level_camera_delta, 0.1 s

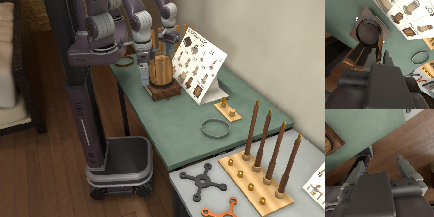R -92 575 987, 0 100 0, 4 0 -100, 94. L 10 653 1332, -1 100 1, 80 1 -60, 24. Base. Camera 1684, -2 60 80, 100 4 0

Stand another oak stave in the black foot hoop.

R500500500 L497500502500500500504 B500500500
